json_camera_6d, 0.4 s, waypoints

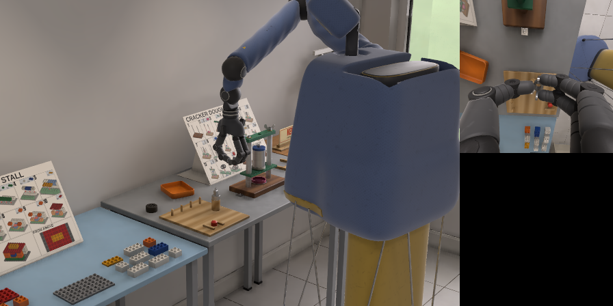R 3 37 2707, 0 95 31, 77 20 -61, 6, tips 0 -15 158, 15 14 160, -15 13 159. Base. Camera 1815, 0 -95 -32
{"arm": {"position": [0.003, 0.037, 2.707], "rotation": [0.639, -0.240, 0.731, 0.769, 0.196, -0.608], "gripper": 0.006, "thumb": [0.000, -0.015, 0.158], "index": [0.015, 0.014, 0.160], "middle": [-0.015, 0.013, 0.159]}, "base": [0.000, 0.000, 0.000]}

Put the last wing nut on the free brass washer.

{"arm": {"position": [0.036, -0.057, 2.784], "rotation": [0.843, -0.169, 0.511, 0.538, 0.261, -0.802], "gripper": 0.000, "thumb": [0.000, -0.009, 0.155], "index": [0.015, 0.007, 0.157], "middle": [-0.015, 0.009, 0.157]}, "base": [0.000, 0.000, -0.001]}
